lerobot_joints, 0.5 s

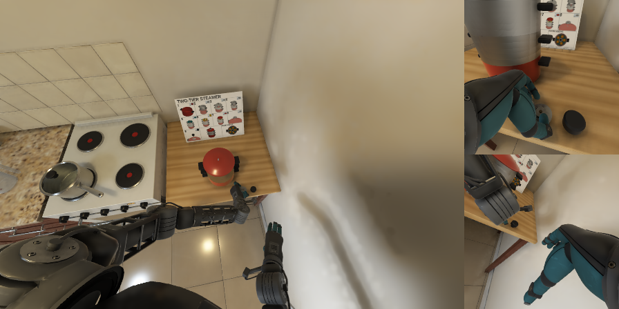R joints -44 15 -27 129 -38 -47 28, 267 -132 988, 16 -15 -98, 97 20 13, 96, tips 15 -12 123, 21 106 124, 4 106 125, -13 107 122. L joints 17 8 -70 59 -31 -68 159, 463 68 816, 50 -23 -84, -43 -90 0, 20, tips 17 -22 107, 17 -72 107, 7 -43 74, -10 -40 66. Torso joints 686. Base. Head 25 63. Camera 217 27 1750, 41 19 -89, 43 -90 0
{"right_j1.pos": -44.0, "right_j2.pos": 14.7, "right_j3.pos": -27.0, "right_j4.pos": 129.5, "right_j5.pos": -38.0, "right_j6.pos": -46.8, "right_j7.pos": 28.5, "right_grip.pos": 100, "right_thumb_x.pos": 15.0, "right_thumb_y.pos": -12.0, "right_thumb_z.pos": 123.1, "right_index_x.pos": 21.1, "right_index_y.pos": 105.7, "right_index_z.pos": 124.2, "right_middle_x.pos": 4.0, "right_middle_y.pos": 106.4, "right_middle_z.pos": 125.3, "right_ring_x.pos": -12.5, "right_ring_y.pos": 106.7, "right_ring_z.pos": 121.6, "left_j1.pos": 17.3, "left_j2.pos": 7.9, "left_j3.pos": -70.3, "left_j4.pos": 59.4, "left_j5.pos": -31.4, "left_j6.pos": -68.1, "left_j7.pos": 158.9, "left_grip.pos": 21, "left_thumb_x.pos": 16.9, "left_thumb_y.pos": -22.3, "left_thumb_z.pos": 106.6, "left_index_x.pos": 16.7, "left_index_y.pos": -71.6, "left_index_z.pos": 107.5, "left_middle_x.pos": 6.6, "left_middle_y.pos": -43.4, "left_middle_z.pos": 73.8, "left_ring_x.pos": -9.8, "left_ring_y.pos": -40.4, "left_ring_z.pos": 65.7, "t1.pos": 686.2, "forward.pos": 0.0, "left.pos": 0.0, "turn_left.pos": 0.0, "pan.pos": 25.3, "tilt.pos": 63.1}

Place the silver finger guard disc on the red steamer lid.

{"right_j1.pos": -44.0, "right_j2.pos": 14.7, "right_j3.pos": -27.0, "right_j4.pos": 129.5, "right_j5.pos": -38.0, "right_j6.pos": -46.8, "right_j7.pos": 28.5, "right_grip.pos": 100, "right_thumb_x.pos": 14.9, "right_thumb_y.pos": -12.0, "right_thumb_z.pos": 123.1, "right_index_x.pos": 21.1, "right_index_y.pos": 105.6, "right_index_z.pos": 124.3, "right_middle_x.pos": 3.9, "right_middle_y.pos": 106.3, "right_middle_z.pos": 125.3, "right_ring_x.pos": -12.6, "right_ring_y.pos": 106.7, "right_ring_z.pos": 121.6, "left_j1.pos": 17.6, "left_j2.pos": 5.5, "left_j3.pos": -70.3, "left_j4.pos": 53.3, "left_j5.pos": -32.7, "left_j6.pos": -65.1, "left_j7.pos": 162.0, "left_grip.pos": 19, "left_thumb_x.pos": 16.9, "left_thumb_y.pos": -23.5, "left_thumb_z.pos": 106.2, "left_index_x.pos": 17.0, "left_index_y.pos": -69.9, "left_index_z.pos": 108.0, "left_middle_x.pos": 6.6, "left_middle_y.pos": -43.4, "left_middle_z.pos": 74.8, "left_ring_x.pos": -9.8, "left_ring_y.pos": -40.4, "left_ring_z.pos": 66.7, "t1.pos": 686.2, "forward.pos": 0.0, "left.pos": 0.0, "turn_left.pos": 0.0, "pan.pos": 25.3, "tilt.pos": 63.0}
